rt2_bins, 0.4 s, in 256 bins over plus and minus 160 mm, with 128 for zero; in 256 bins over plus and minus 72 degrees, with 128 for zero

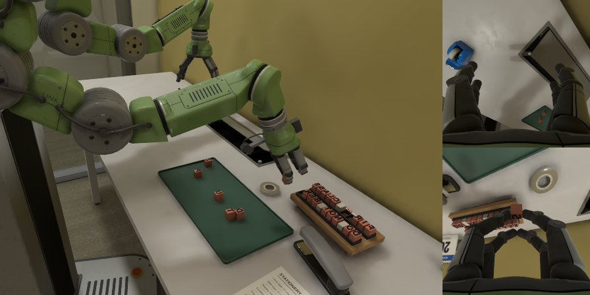R 561 -139 101, 46 1 -89, 0 100 1, 15, tips 19 -15 147, 18 17 147, -18 8 143, -18 -6 143. L 409 421 162, 0 0 -100, 86 -50 0, 126, tips 18 74 147, 18 -74 147, -18 -74 147, -18 74 147. Base. Camera 233 -716 504, 21 85 -48, 98 -21 6

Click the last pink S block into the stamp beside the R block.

0 172 75 126 128 128 60 254 128 128 128 128 128 128 128 128 128 128 128 128 128 128 128 128 128 128 0 128 128 128 128 128 128 128 128 128 128 128 128 128 128 128
